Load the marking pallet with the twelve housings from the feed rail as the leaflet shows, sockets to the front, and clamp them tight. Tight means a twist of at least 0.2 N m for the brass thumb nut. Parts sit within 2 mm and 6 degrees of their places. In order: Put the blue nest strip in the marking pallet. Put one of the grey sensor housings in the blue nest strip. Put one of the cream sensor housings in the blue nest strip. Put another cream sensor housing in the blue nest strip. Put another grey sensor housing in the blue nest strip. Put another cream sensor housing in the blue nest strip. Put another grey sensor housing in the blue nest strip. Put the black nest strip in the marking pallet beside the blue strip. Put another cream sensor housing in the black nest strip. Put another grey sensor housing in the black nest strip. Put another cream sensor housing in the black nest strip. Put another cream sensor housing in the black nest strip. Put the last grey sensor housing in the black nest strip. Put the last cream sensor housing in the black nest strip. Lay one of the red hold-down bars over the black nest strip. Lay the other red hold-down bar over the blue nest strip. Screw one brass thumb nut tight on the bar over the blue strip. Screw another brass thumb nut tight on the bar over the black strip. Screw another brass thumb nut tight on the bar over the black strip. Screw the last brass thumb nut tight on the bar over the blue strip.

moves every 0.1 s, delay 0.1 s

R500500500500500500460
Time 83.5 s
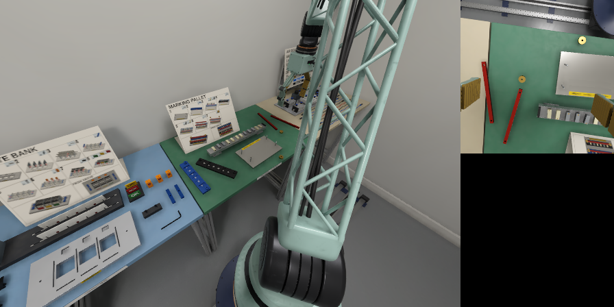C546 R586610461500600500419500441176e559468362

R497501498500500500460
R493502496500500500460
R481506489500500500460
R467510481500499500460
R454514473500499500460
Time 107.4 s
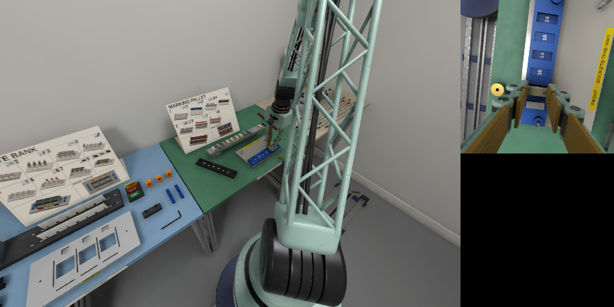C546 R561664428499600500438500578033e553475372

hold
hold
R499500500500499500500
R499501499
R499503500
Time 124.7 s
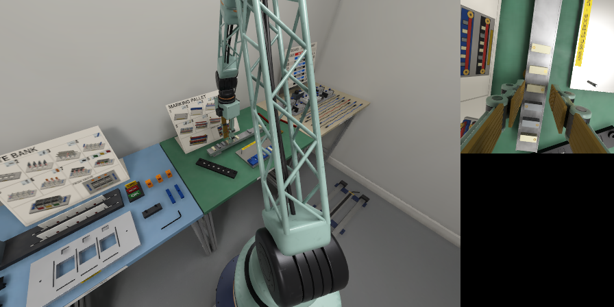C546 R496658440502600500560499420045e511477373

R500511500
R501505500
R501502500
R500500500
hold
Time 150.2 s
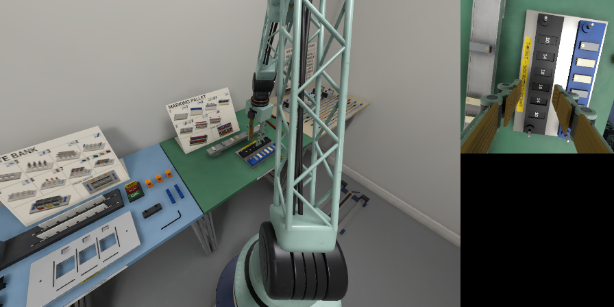C546 R534657435500600501562501422056e536473373

R438496488499501500500
R434501488
R433501488499501501500
R433500488
R433501488500501502500
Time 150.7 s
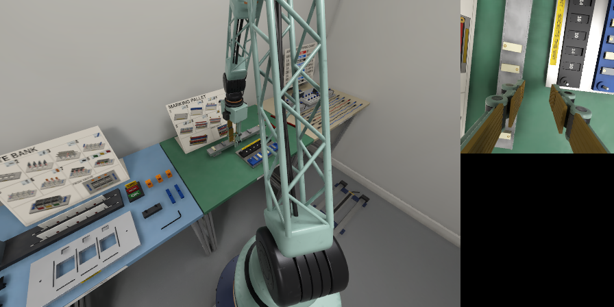C546 R502656429502600501561499421046e516471368

R439501489
R447502490
R464505494499500503500
R480510497
R493513499
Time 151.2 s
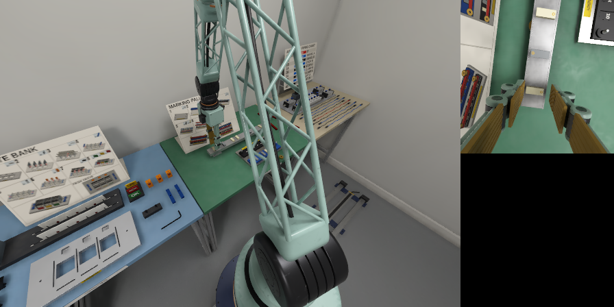C546 R477656424502600501560499420046e499472364

R498513500
R501510500
R501506500
hold
hold
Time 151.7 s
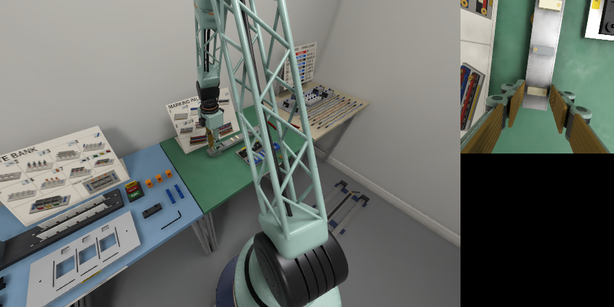C546 R475662424500600500560500420046e497476368

R500500500
hold
R500500500500501500481
R500500500
R500500500500500500500
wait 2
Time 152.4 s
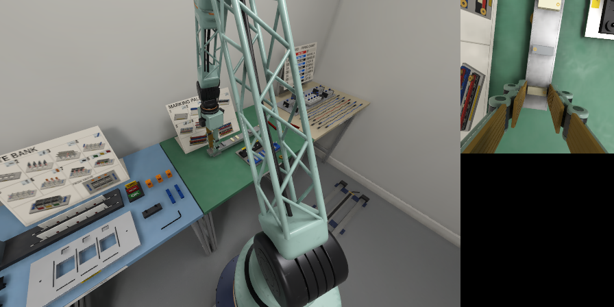C546 R475662424500600500559500420034e497476368

hold
R500499500500500500493
R500495500500500500504
R500490500
R501485500500501500500
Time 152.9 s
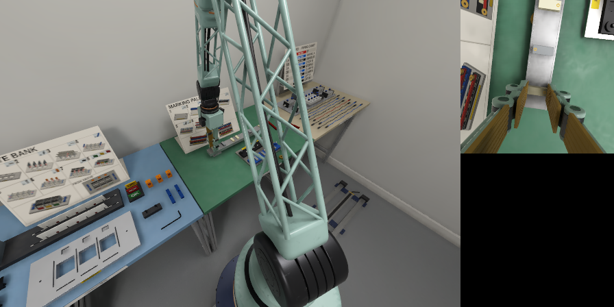C546 R475661424500600500560500420033e497475367

R502484500500504500500
R507489500499514500500
R514495500499525500500
R521500501500536500500
R525500500500543500500
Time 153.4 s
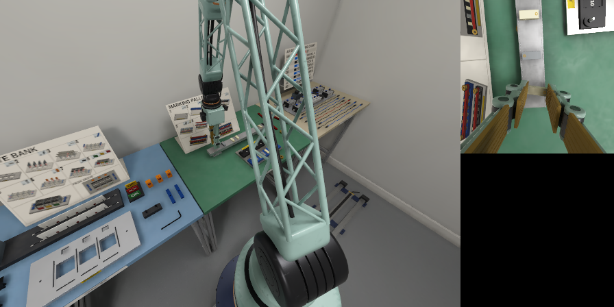C546 R479655424500600500537500407033e501471364

R526500500500546499500
R527500500500546499500
R526500500500545499500
R526500500500545499500
R526500500499546499500
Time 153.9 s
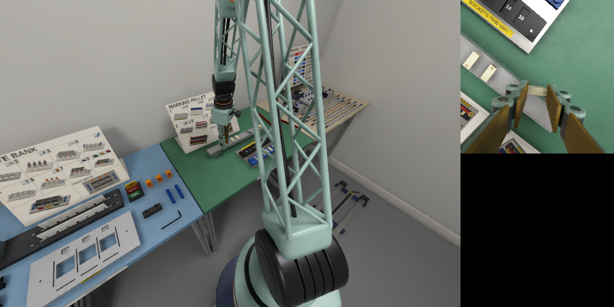C546 R493655424499600501456500410033e509470364

R527500500499547499500
R527500500500547499500
R527500500500548499500
R527500500500548499500
R527500500500548499500
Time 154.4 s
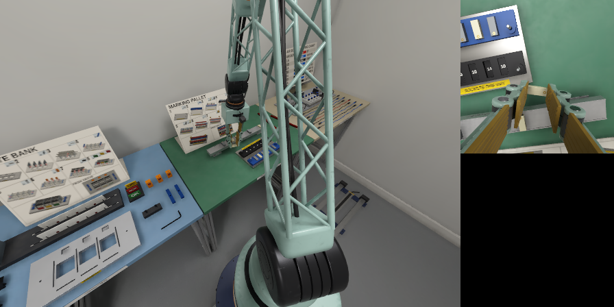C546 R507655424499600500403499475033e517469365

R526500500500547499500
R526500500500547499500
R526500500500546499500
R525501500500544499500
R520505500500535499500
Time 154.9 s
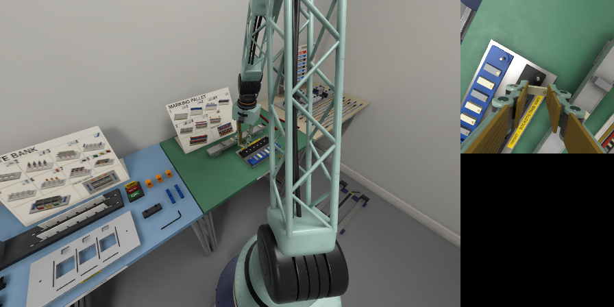C546 R520655424499600500417499556033e526468365

R513511500500523499500
R506518500500511499500
R502521499
R500517500
R499509500500500500500
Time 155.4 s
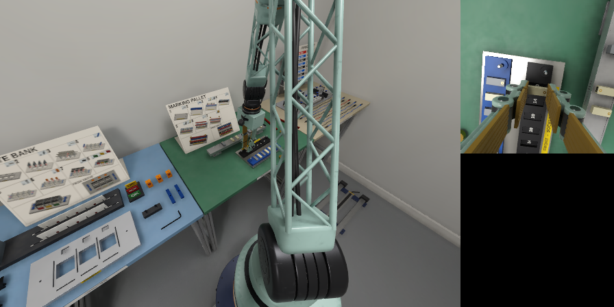C546 R525663424500600500437500578033e529472370

R500502500
R500501500
hold
hold
hold
R500501499
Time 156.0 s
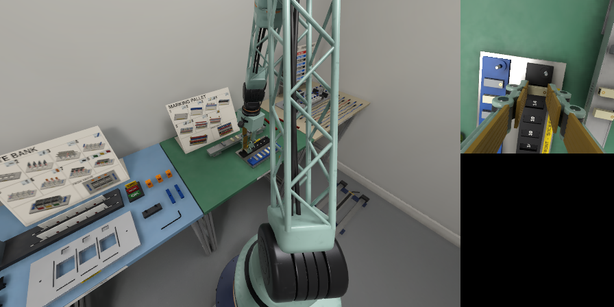C546 R525664424500600500437500578033e529474373

R500503499
R500505500
R500505500
R500503500
hold
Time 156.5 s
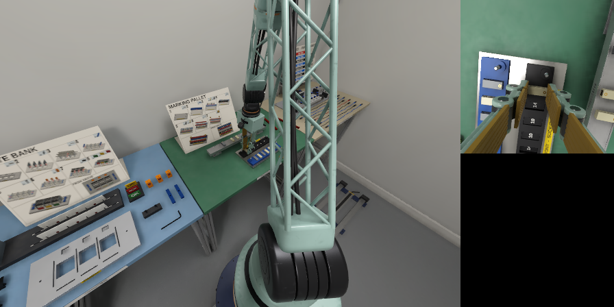C546 R525666424500600500437500578033e528475374

hold
R500501500500500500512
hold
hold
hold
R500497500
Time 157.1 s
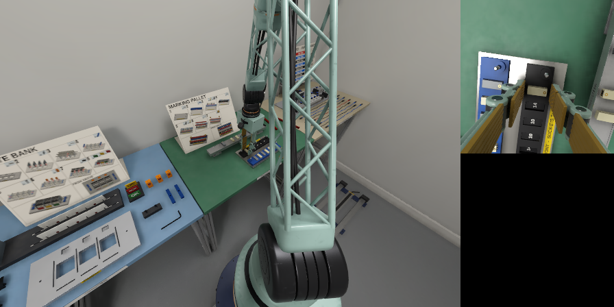C546 R525666424500600500437500578045e528475374

R500493500
R498485500
R495477501
R485475505
R469482509500501500500
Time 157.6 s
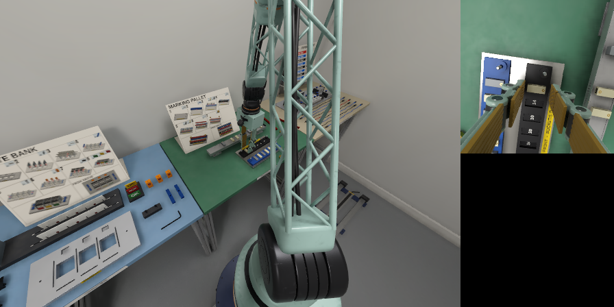C546 R524661424500600500437500578045e528471369

R453493515500502500500
R441498518500502500500
R440500517499502500500
R445501516500502501500
R460504512
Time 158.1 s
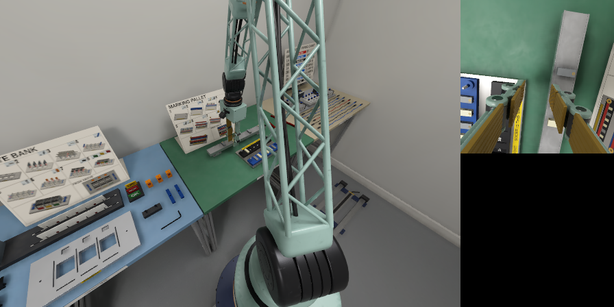C546 R501656431501600500440501580045e514472368

R477508506
R491512503
R497512501
R500508500
R500504500
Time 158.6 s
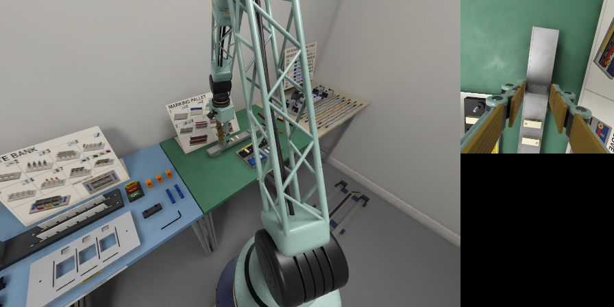C546 R489659434501600500441501581045e506477372

hold
hold
hold
R500500500500500500481
hold
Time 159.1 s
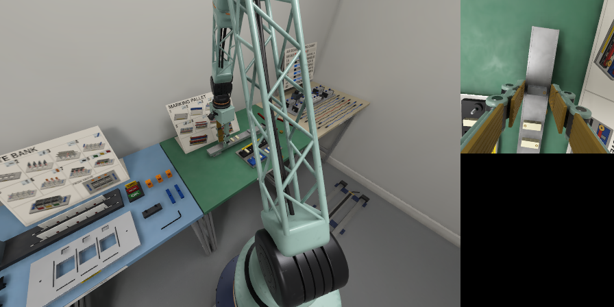C546 R489661435500600500441500580045e507477373

hold
hold
hold
R500495500
R501490500500500500504
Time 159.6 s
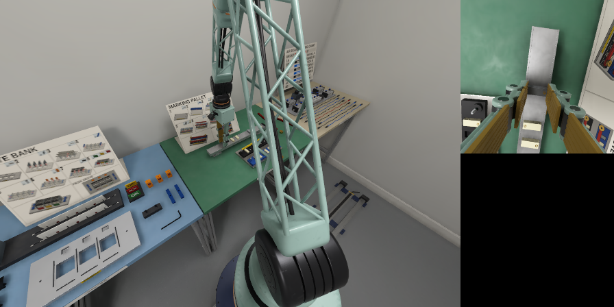C546 R489661434500600500441500580033e506477373

R502486499
R506487499
R519492497
R535497496
R551500494499499500500
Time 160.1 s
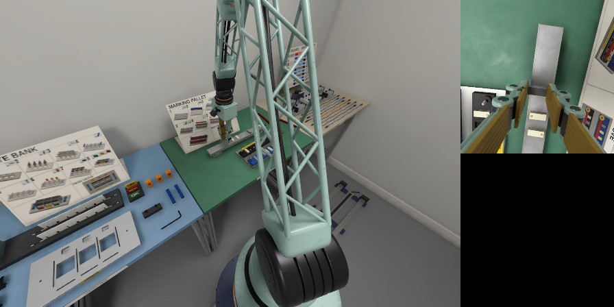C546 R494655434500600501440500580033e510473369

R562500491499498500500
R565500491500498499500
R562501491
R548504493500499497500
R533509495499499497500
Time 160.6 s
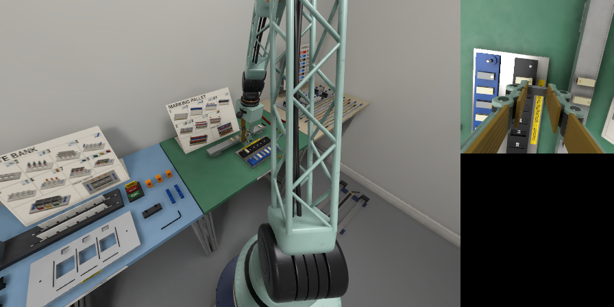C546 R525656430498600501439498579033e528470368

R516516497
R505521499
R500517500
R500509501
hold
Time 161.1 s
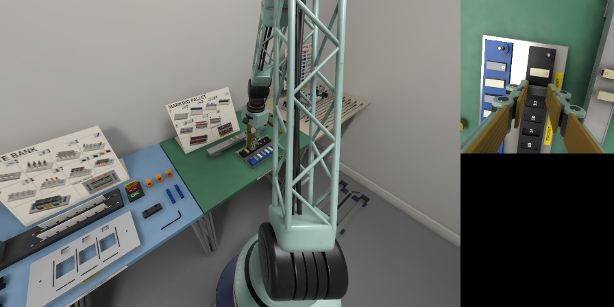C546 R531663429500600499438501578033e533474373

R499501500
hold
hold
R500501500
R500502500500499500500
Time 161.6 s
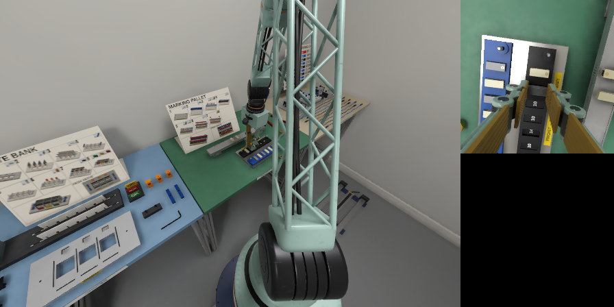C546 R531664429500600500438500578033e532474374

R500505500
R500507500
R500506500
R500503500
R500501500
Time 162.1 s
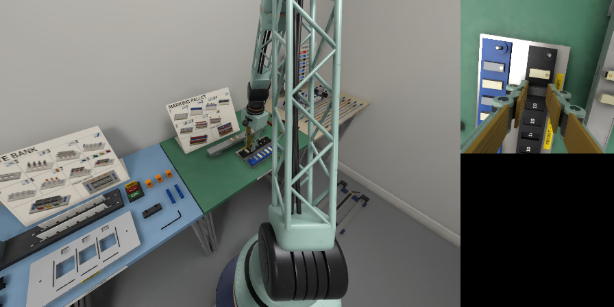C546 R531666429500600500437500578033e532476376

hold
hold
R500501500500500500512
hold
hold
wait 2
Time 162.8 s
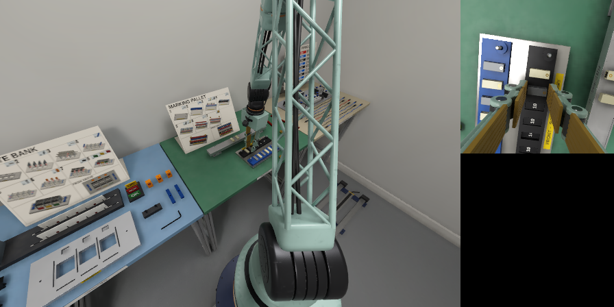C546 R531666429500600500437500578037e532476376

hold
R500497500
R500493500
R498486500
R496477502
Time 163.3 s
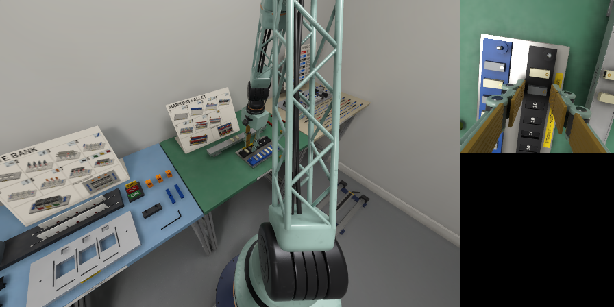C546 R531664429500600500437500578045e532475375

R486475508500501500500
R472482517
R457493526499502500500
R449499530499502500500
R451501529500502501500
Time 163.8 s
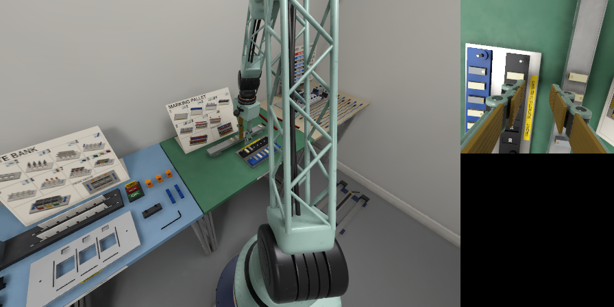C546 R518656436501600500439501579045e526472371

R461503523501501501500
R475507515
R488511507
R497514502
R500513500
